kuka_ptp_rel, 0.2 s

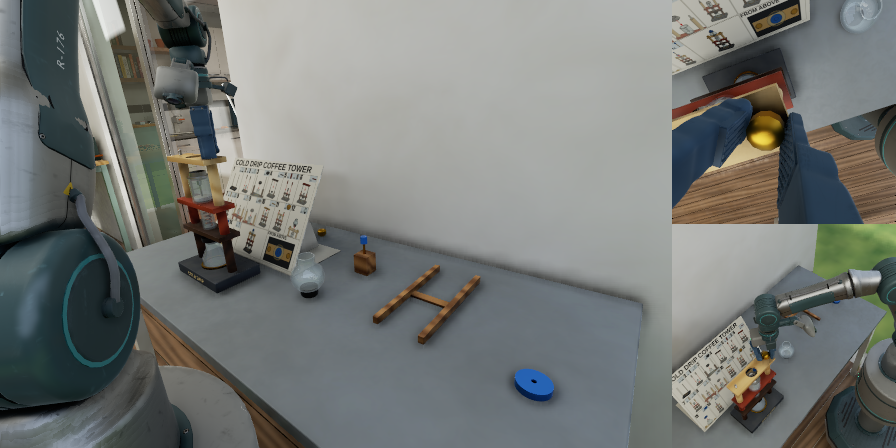R joints -36 22 84 -1 73 -96, 487 333 333, 1 0 -100, -73 -68 0, 28. Torso joints 84. Base. Camera -23 -320 423, 79 51 -34, 52 -85 -7

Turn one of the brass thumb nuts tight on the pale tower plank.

PTP_REL {A1 -0.33, A2 0.30, A3 -0.43, A4 0.40, A5 0.19, A6 25.04}
GRIP(19.9)
